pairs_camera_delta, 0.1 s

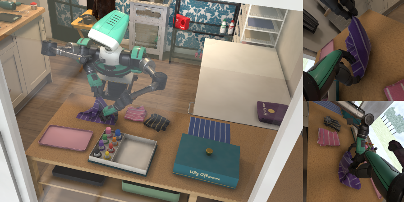R -328 -43 1823, -7 80 59, 60 51 -62, 0, tips 16 41 125, 24 47 124, 8 51 126, -10 43 56, -22 42 51. L -256 118 1800, -6 79 61, 99 13 -7, 50, tips 15 -14 124, 24 -79 125, 7 -79 125, -10 -40 66, -22 -39 59. Base. Camera 1993, 7 -80 -59

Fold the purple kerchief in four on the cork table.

R: position x=+0 y=+0 z=+0 thumb thumb_x=+1 thumb_y=+23 thumb_z=-10 index index_x=-3 index_y=-7 index_z=-3 middle middle_x=-3 middle_y=-11 middle_z=-6 ring ring_x=+0 ring_y=+0 ring_z=+0 little little_x=+0 little_y=+0 little_z=+0 | L: position x=+0 y=+2 z=+1 rotation rx=+0.0 ry=+0.1 rz=-0.1 thumb thumb_x=+0 thumb_y=+0 thumb_z=+0 index index_x=+0 index_y=+0 index_z=+0 middle middle_x=+0 middle_y=+0 middle_z=+0 ring ring_x=+0 ring_y=+0 ring_z=-1 little little_x=+1 little_y=+0 little_z=+0 | base forward=+0 left=+0 turn_left=+0.0
